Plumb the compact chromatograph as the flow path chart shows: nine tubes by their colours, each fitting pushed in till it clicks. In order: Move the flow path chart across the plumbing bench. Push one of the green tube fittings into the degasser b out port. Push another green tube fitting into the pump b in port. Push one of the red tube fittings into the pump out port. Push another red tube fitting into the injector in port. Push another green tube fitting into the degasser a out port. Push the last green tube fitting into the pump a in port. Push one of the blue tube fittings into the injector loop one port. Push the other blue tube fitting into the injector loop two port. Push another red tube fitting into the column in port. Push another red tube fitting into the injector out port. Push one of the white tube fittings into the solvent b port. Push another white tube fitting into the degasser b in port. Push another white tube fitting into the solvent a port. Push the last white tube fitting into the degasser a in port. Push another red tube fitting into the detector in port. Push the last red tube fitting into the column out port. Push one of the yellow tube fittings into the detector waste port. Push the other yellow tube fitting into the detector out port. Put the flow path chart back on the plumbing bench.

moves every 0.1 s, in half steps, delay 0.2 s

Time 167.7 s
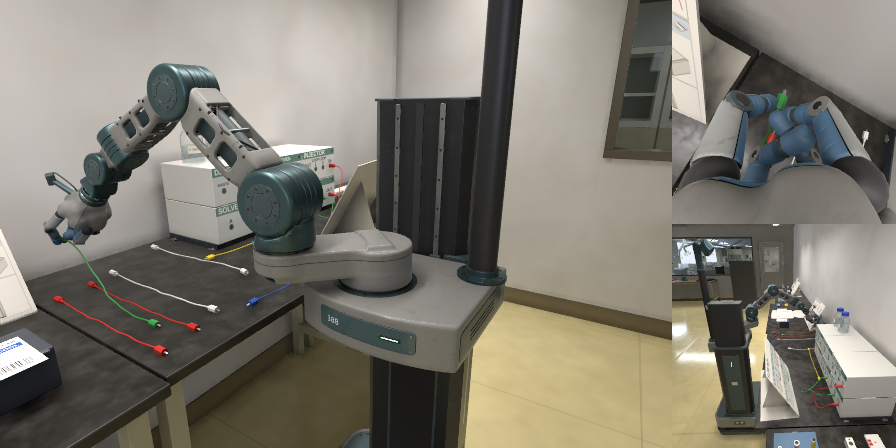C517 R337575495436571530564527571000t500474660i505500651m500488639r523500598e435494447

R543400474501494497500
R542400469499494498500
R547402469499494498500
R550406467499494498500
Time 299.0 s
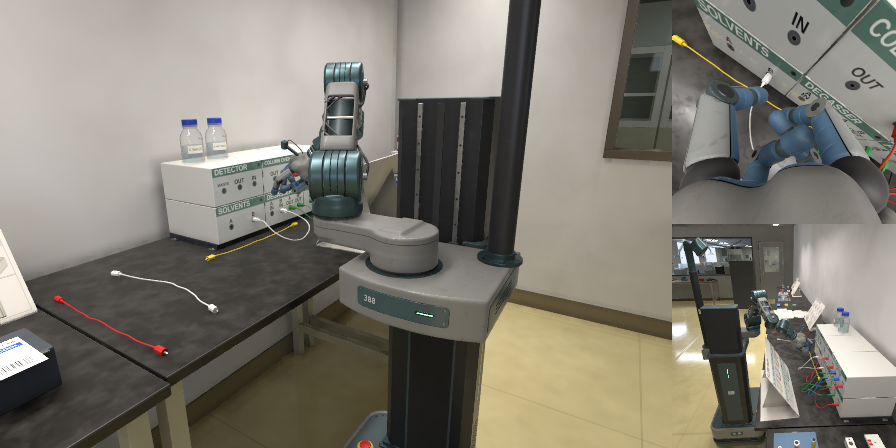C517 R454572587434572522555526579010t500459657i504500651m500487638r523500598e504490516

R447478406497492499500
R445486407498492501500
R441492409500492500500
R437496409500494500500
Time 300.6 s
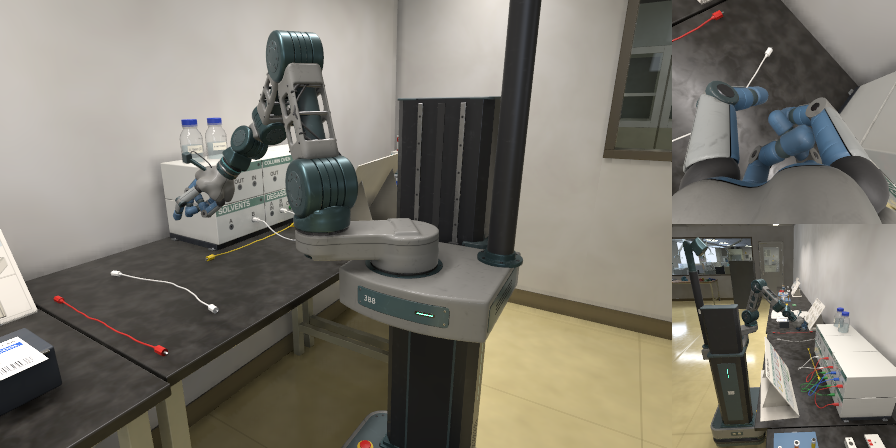C517 R396576520431572509539526588010t500459657i504500651m500487638r523500598e477483476

R402550485501494502500
R402552490501494502500
R404552493501494502500
R409554493501496502500
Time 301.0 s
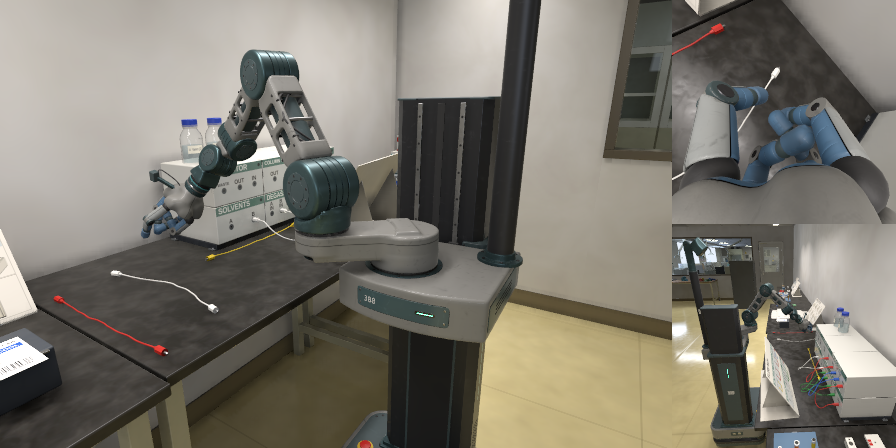C517 R376587517431572506535526590010t500459657i504500651m500487638r523500598e462492482

R418554493501496502500
R442552496
R469546500501498502500
R488528502
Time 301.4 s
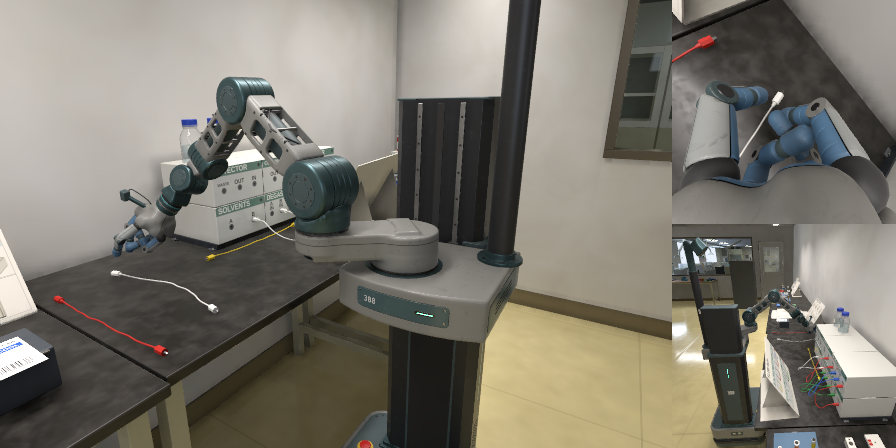C517 R359598514431572504532526591010t500459657i504500651m500487638r523500598e450504485

hold
hold
hold
hold
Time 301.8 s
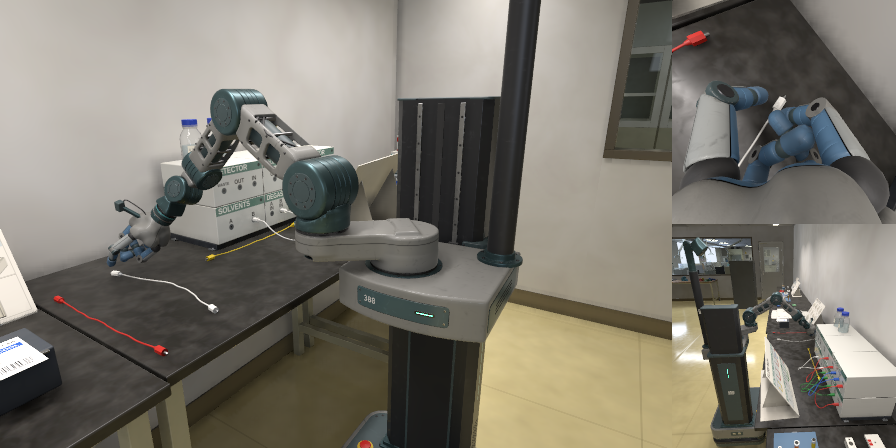C517 R357602514430571503531526591010t500459657i504500651m500487638r523500598e448507486

R492518506502502499500
R485534510501504497500
R487540509
R492532506500502500500
R497526504
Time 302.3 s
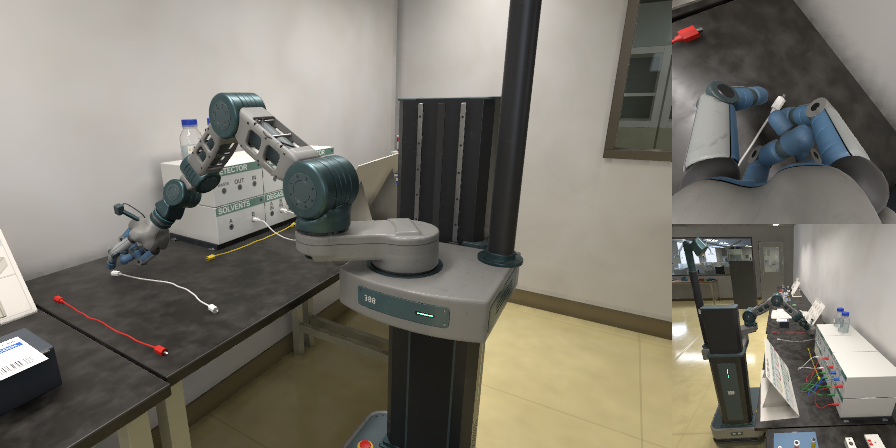C517 R355607516431572505533525591010t500459657i504500651m500487638r523500598e445512487

R498522501
hold
hold
hold
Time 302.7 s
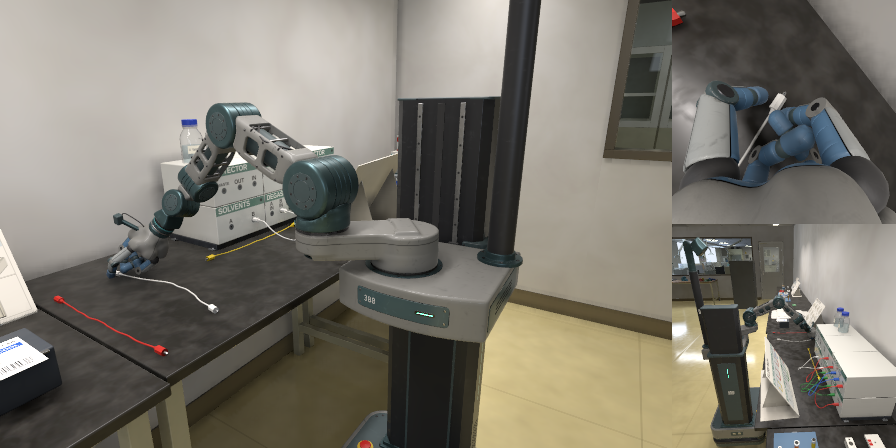C517 R354612516431572505533525591010t500459657i504500651m500487638r523500598e444515488

hold
R500502500
hold
Rt500502500
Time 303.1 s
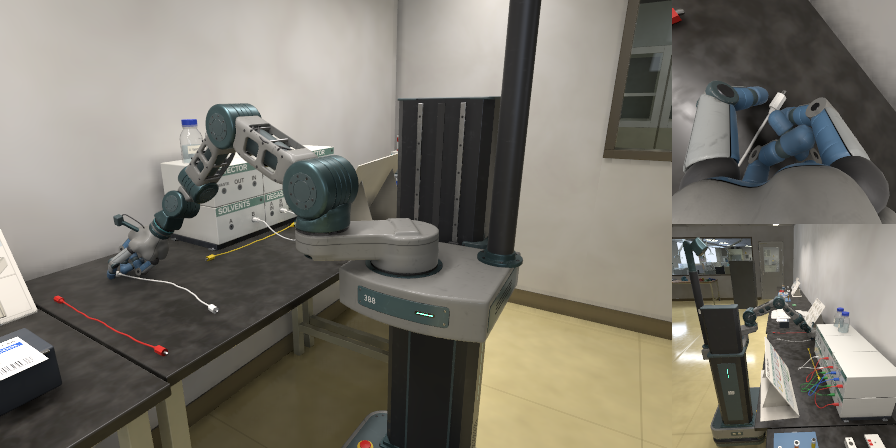C517 R354612516431572505533525591010t500459657i504500651m500487638r523500598e444515488

Rt500515501
hold
Rt500516500
Rt500518498
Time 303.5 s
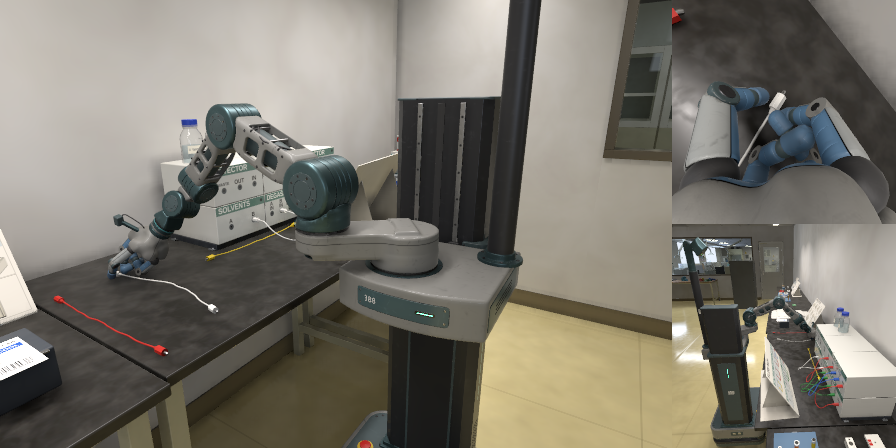C517 R354612516431572505533525591001t500467658i504500651m500487638r523500598e444515488

Rt500519496
Rt500522493
Rt500527488
Rt500530485
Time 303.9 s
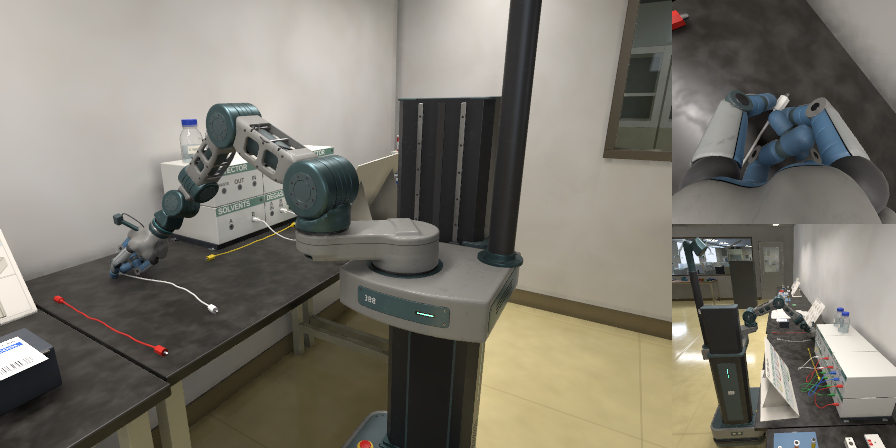C517 R354611516430572505533526591000t500473661i504500651m500487638r523500598e444515488

hold
Rt500530484
hold
hold
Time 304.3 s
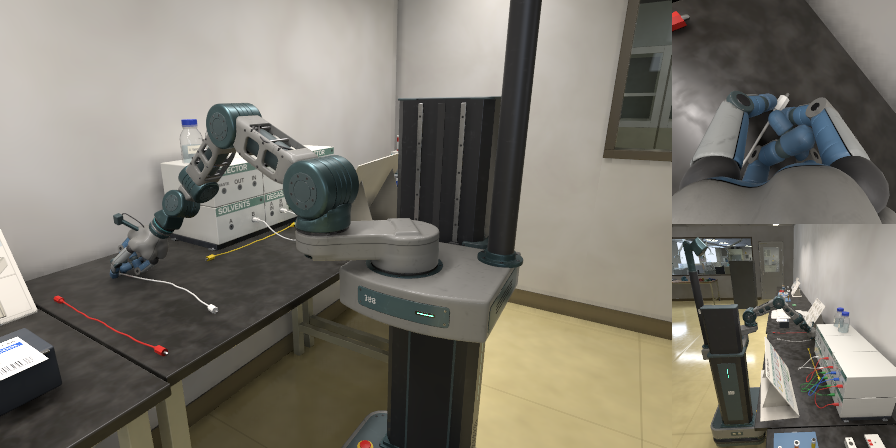C517 R354611516430571504533526591000t500474661i504500651m500487638r523500598e444515488

R502504504
R503480501
R505452497
R511420490500502500500
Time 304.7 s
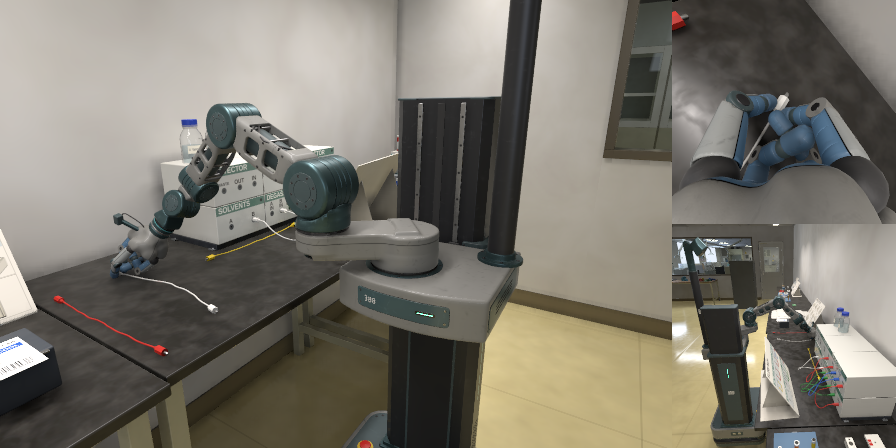C517 R354611516431572505533526591000t500474661i504500651m500487638r523500598e444513488

R521406484500504500500
R528400476500506500500
R534398474500506500500
R535396473500506500500
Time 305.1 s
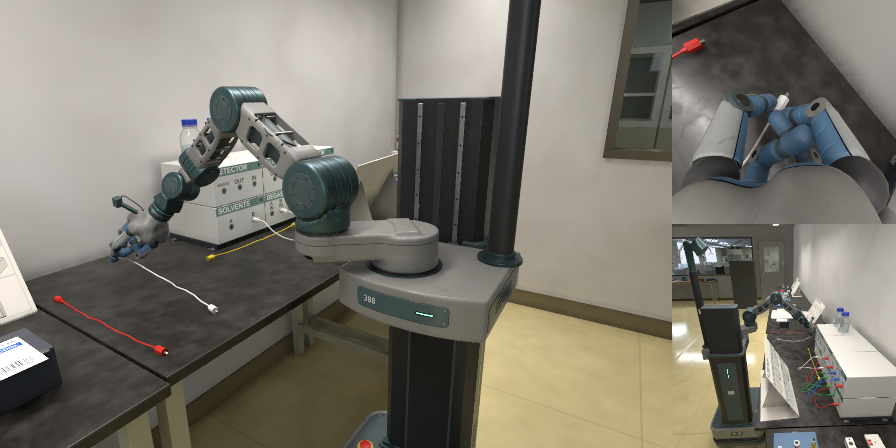C517 R358594514431572506535526590000t500474660i504500652m500487638r523500598e451500481

R535394475499508498500
R535394475499508498500
R535394473499508498500
R534396471500508500500
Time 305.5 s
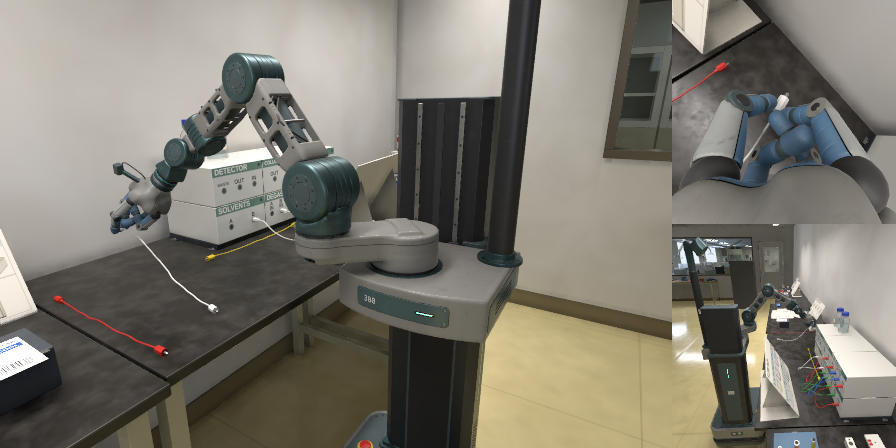C517 R365573509431572510540526588000t500474660i504500652m500487638r523500598e463487469

R532396470500508500500
R531394468499508498500
R530394466499508498500
R528396463501510497500
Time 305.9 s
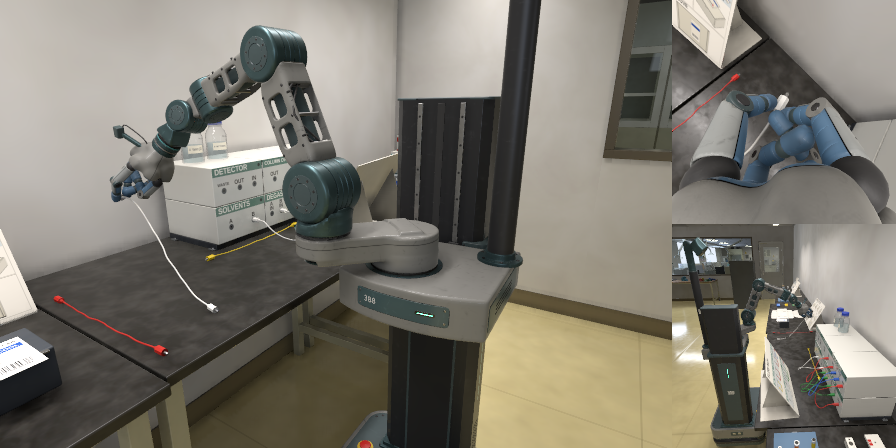C517 R372551503431571514545526586000t500474660i504500652m500487638r523500598e476479457

R527400466501512497500
R537414490500512500500
R551436525500510500500
R559474562
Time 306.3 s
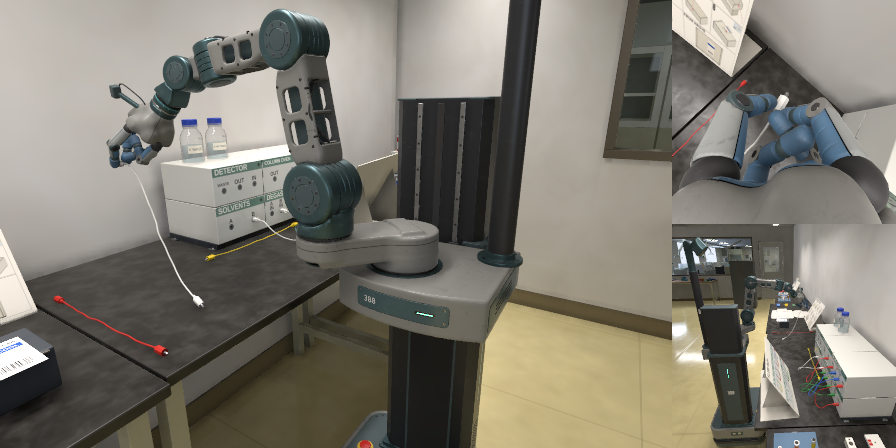C517 R379530496433572519551525582000t500474660i504500652m500487638r523500598e485476448

R558510582499502498500
R565532586
R574538579
R584538567
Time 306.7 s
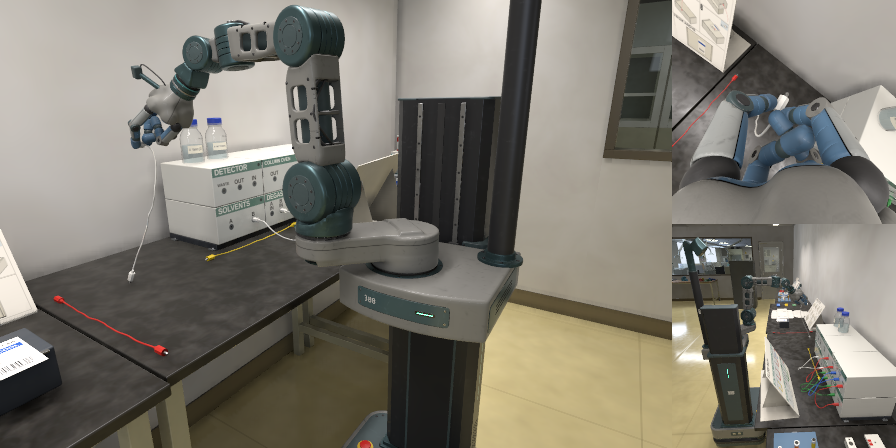C517 R391526509434572522554525580000t500474660i504500652m500487638r523500598e489476451

R589542558
R590544552
R593544549
R593544549
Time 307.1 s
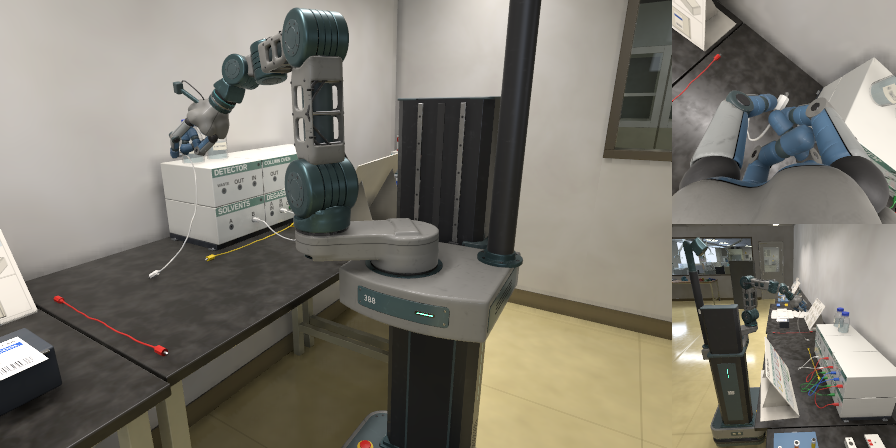C517 R408535523434572522554525580000t500474660i504500652m500487638r523500598e492476454

R591546550
R588548556
R581550561
R575552567
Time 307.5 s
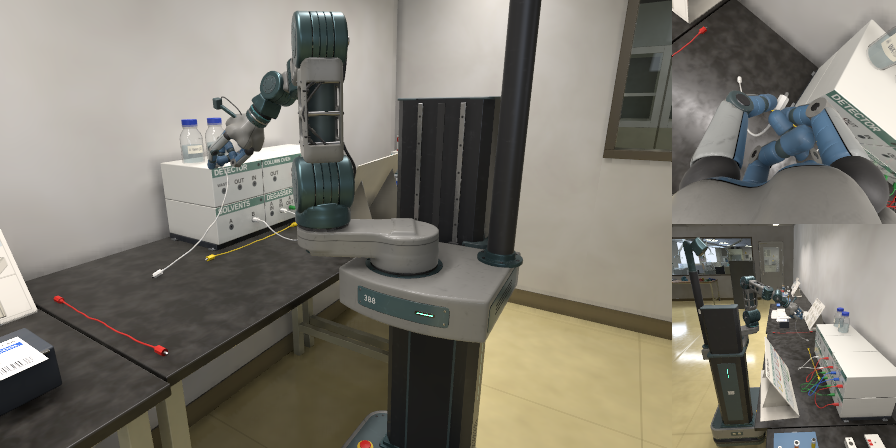C517 R427544534434572522554525580000t500474660i504500652m500487638r523500598e493476461

R569554572
R561554579
R554556582
R550558584
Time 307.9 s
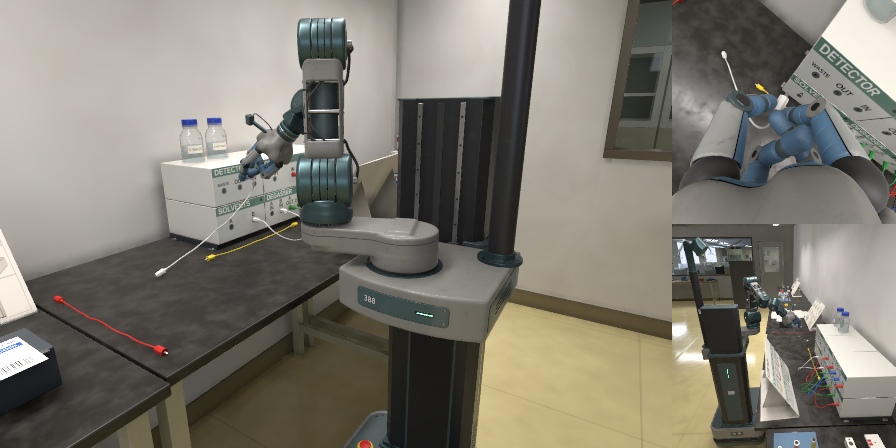C517 R443555549434572521554525580000t500474660i504500652m500487638r523500598e496477480

R550556584500502500500
R549556585
R542558582
R518564561
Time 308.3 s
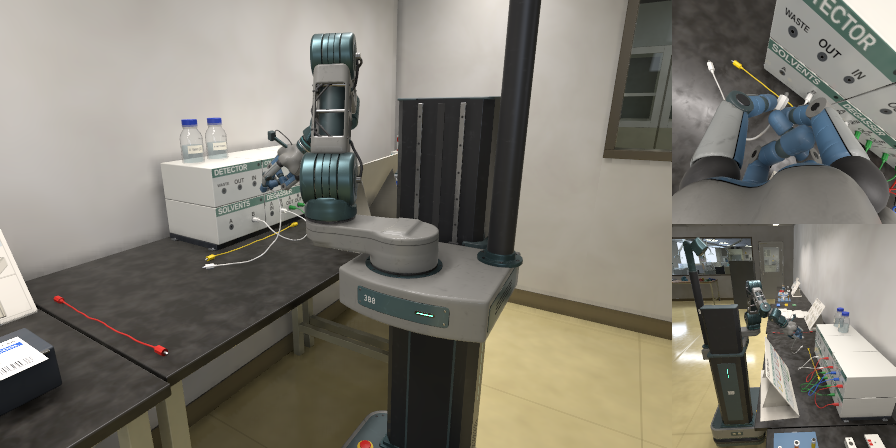C517 R453567567434572521554526580000t500474660i504500652m500487638r523500598e502482501

R488566533
R454556499
R433544471
R425536455
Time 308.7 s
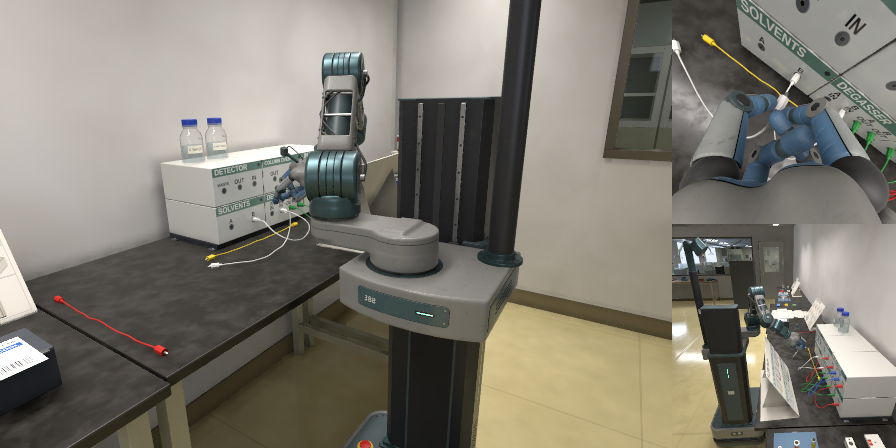C517 R455581578434572521554526580000t500474660i504500652m500487638r523500598e503490514

R424534454
R427536459
R432540468
R441538481
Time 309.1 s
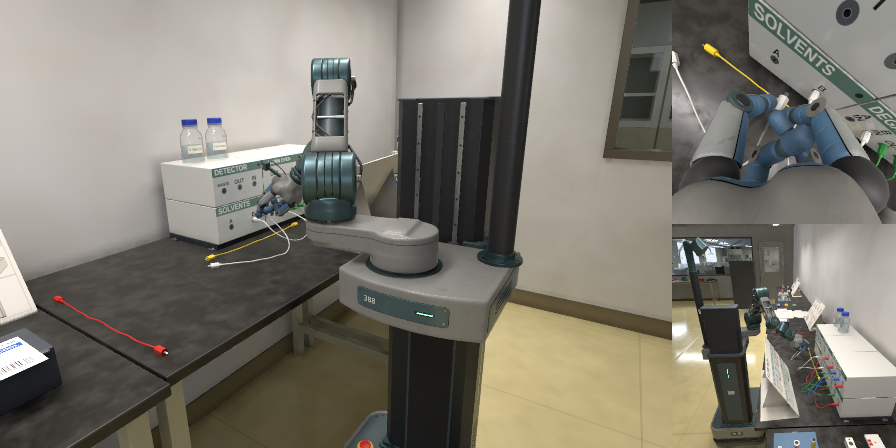C517 R440589570434572521554526580000t500474660i504500652m500487638r523500598e494491512

R454534494
R475520499
R492506502
hold
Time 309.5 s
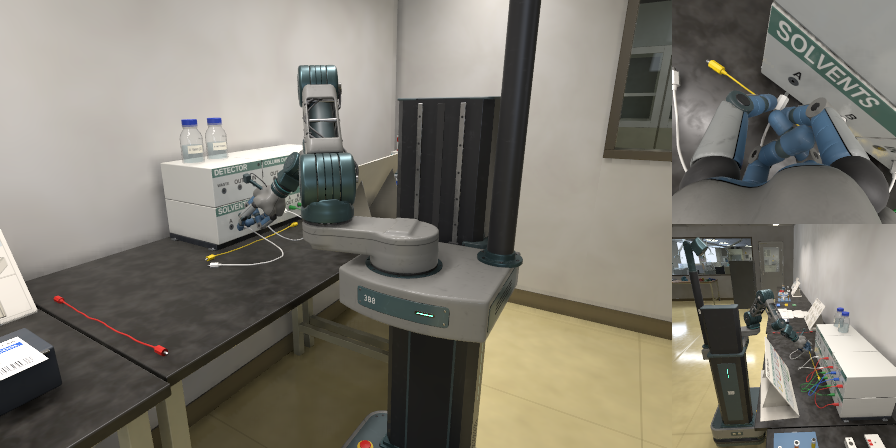C517 R428597566434572521554526580000t500474660i504500652m500487638r523500598e488495513

hold
hold
hold
hold
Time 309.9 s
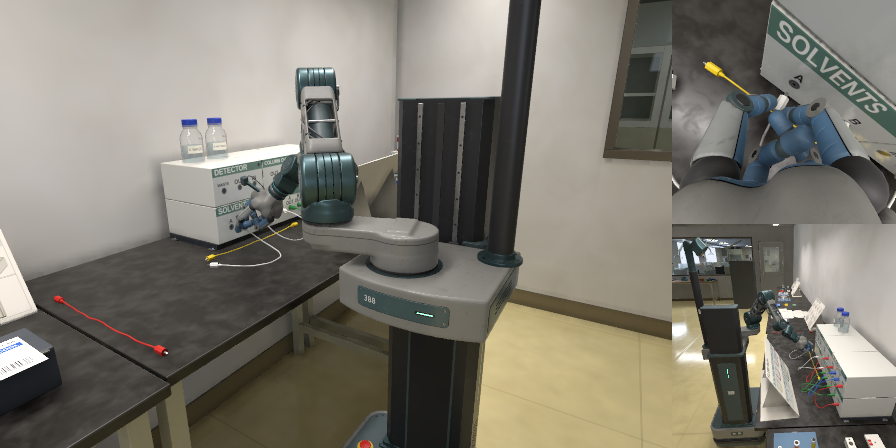C517 R428597566434572522554526580000t500474660i504500652m500487638r523500598e488495513

R493500504500506500500
R484500508499510498500
R480500510499508498500
R483498511
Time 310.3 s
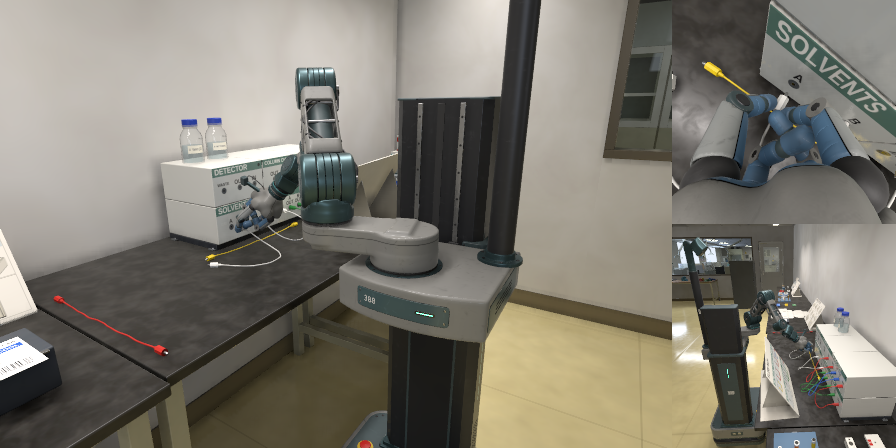C517 R428597567435572523556526579000t500474660i504500652m500487638r523500598e487495513

R489498510500502500500
R490498507
hold
hold
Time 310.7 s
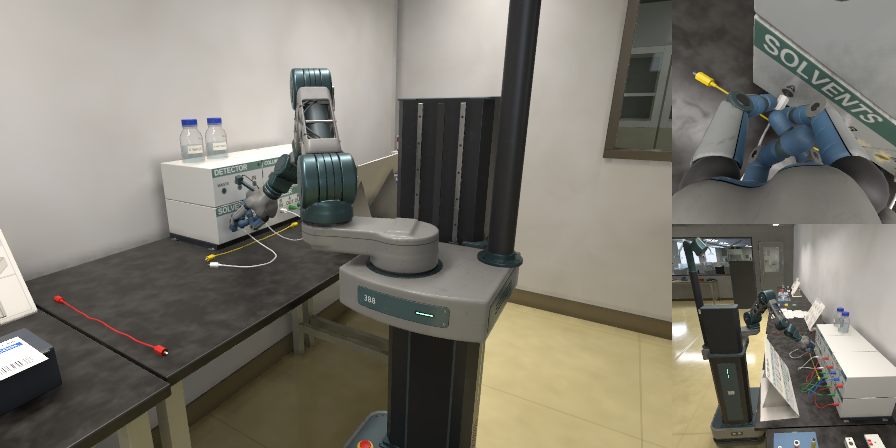C517 R424597569436573525559526577000t500474660i504500652m500487638r523500598e485496513

hold
R493498508
R491498509
R489498510
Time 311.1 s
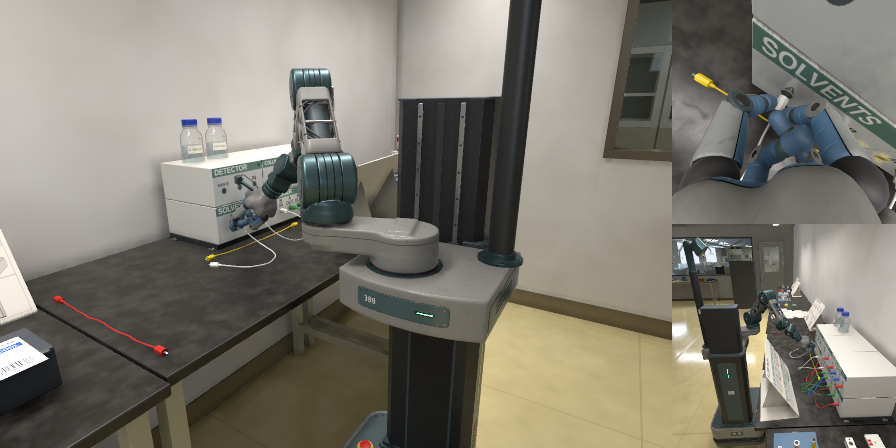C517 R424597569436573524559526577000t500474660i504500651m500487638r523500598e485496513

R488498511
R489498513
R487500514
hold
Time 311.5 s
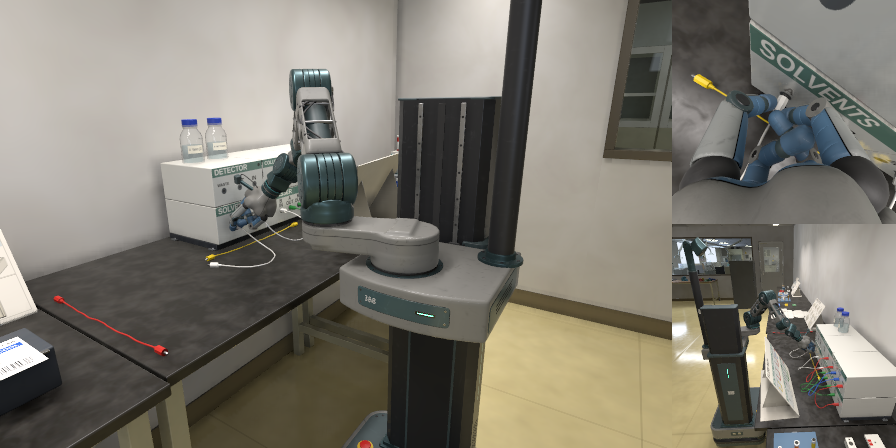C517 R423597569436573524559526577000t500474660i504500651m500487638r523500598e484496513

hold
hold
R499498503
R503500496501500502500
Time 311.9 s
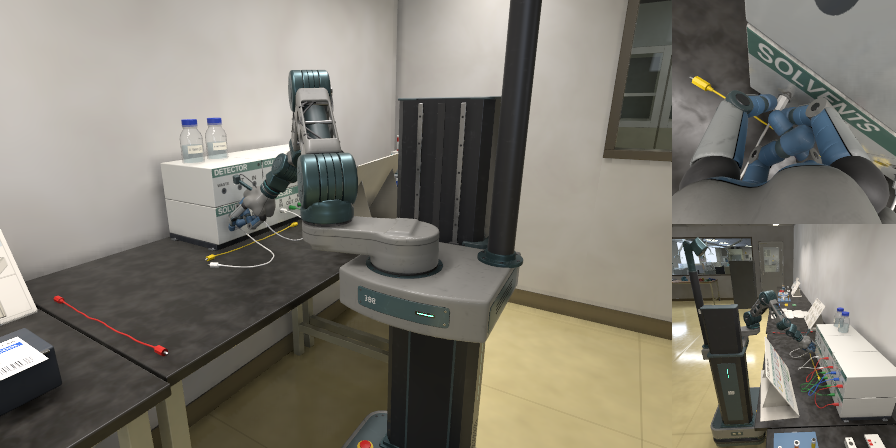C517 R422597570436573524558526577000t500474660i503500651m500487638r523500598e484497513

R504500495
R503500496500500500500
hold
hold
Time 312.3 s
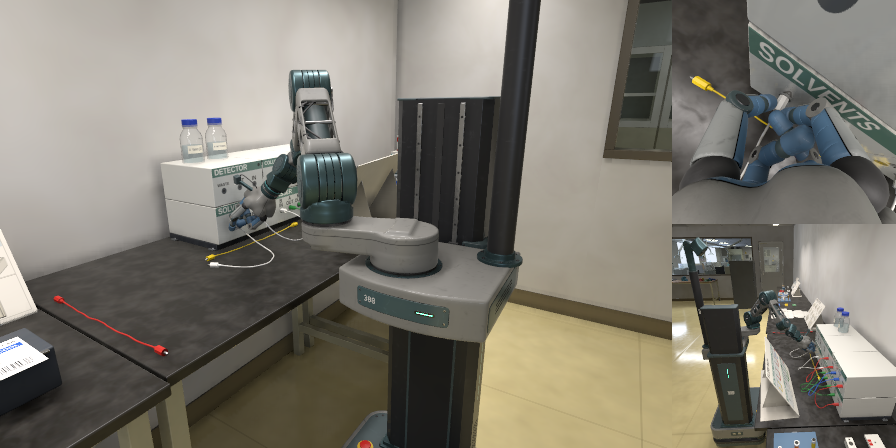C517 R423597570435572524558526577000t500474660i504500652m500487638r523500598e484497513

Rt500486498
Rt500490497i485500489
Rt500490496
R502498499t500485498
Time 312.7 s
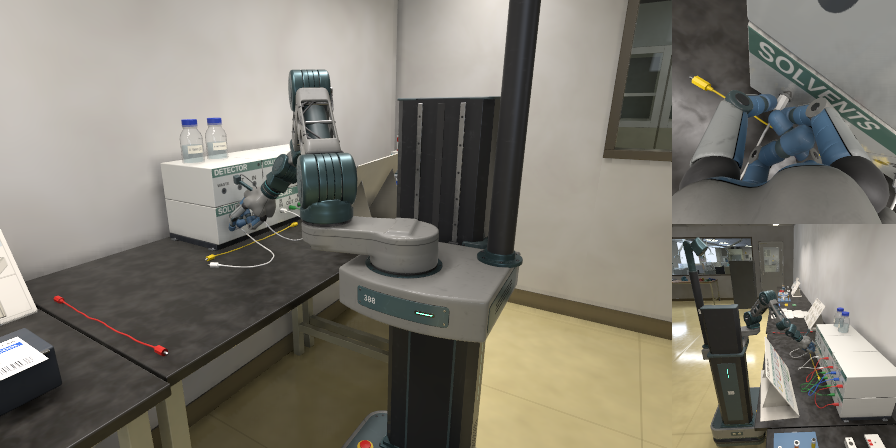C517 R423597570436573524558526577000t500470659i504500651m500487638r523500598e484496513

Rt500490500
Rt500496501
Rt500503501
hold
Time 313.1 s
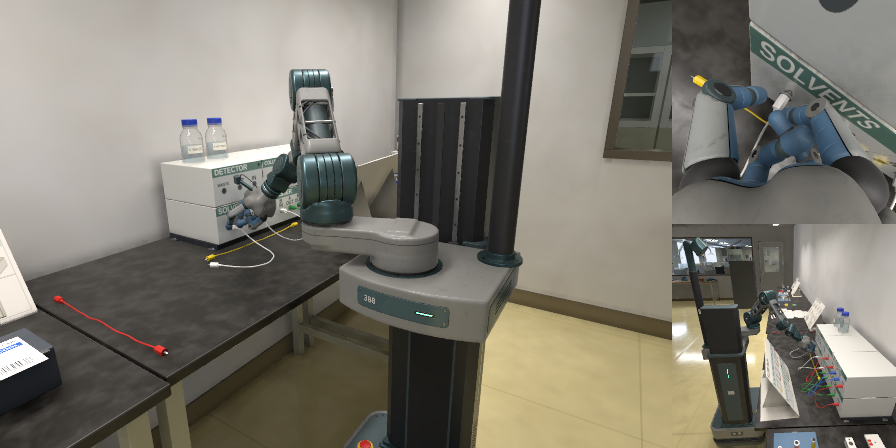C517 R423597569436573524558526577013t500455657i504500651m500487638r523500598e484496513

hold
hold
R513484491500498500500
R528468476500494500500
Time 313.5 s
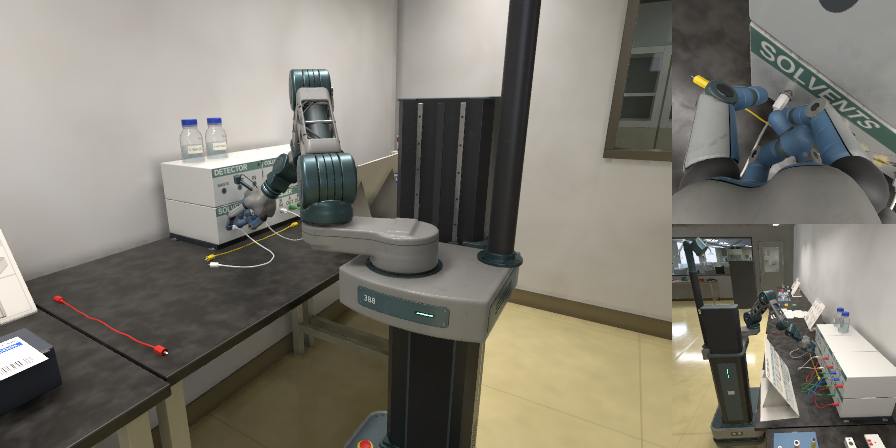C517 R423597569436573524558526577010t500459657i504500651m500487638r523500598e484496513

R540464452501486502500
R541470431501476502500
R524482416500468500500
R500492408500462500500
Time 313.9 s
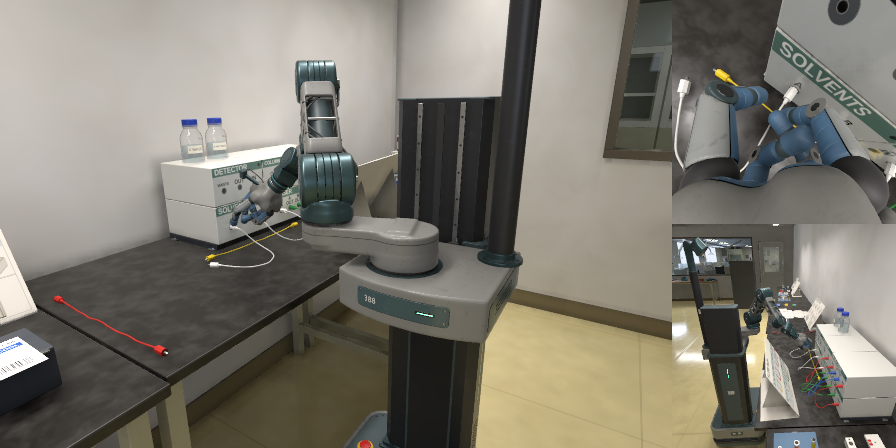C517 R429591562434572520553526581010t500459657i504500651m500487638r523500598e488492509

R469502406498460501500
R449512411498460501500
R448532417498462501500
R457548425500464500500
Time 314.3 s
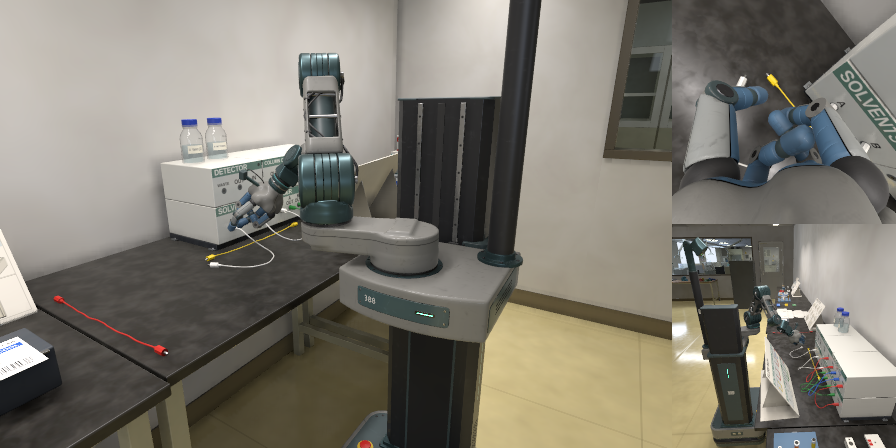C517 R426590541431572500527525593010t500459657i504500651m500487638r523500598e489489504

R476554449500474500500
R488550472498486501500
R496530488
R498510496500498500500
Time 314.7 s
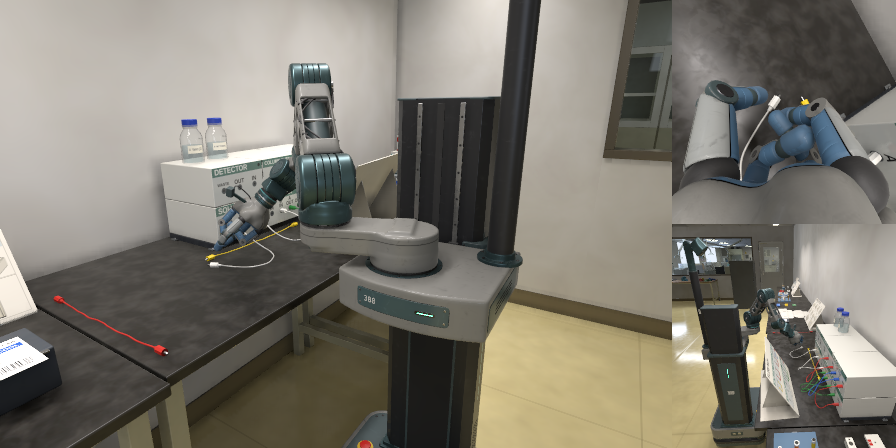C517 R420601529432572487509526596010t500459657i504500651m500487638r523500598e484495510

hold
R500500500
hold
R496510500
R486526503
